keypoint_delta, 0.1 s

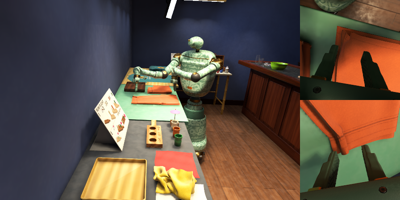R -119 601 1991, -2 89 -46, 14 -45 -88, 38. L 297 606 2087, 9 100 1, 2 1 -100, 39. Base. Camera 691, 1 33 94, 100 -4 0

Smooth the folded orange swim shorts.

R508503471478500522481521534 L504507494500501509498501490 B500500500
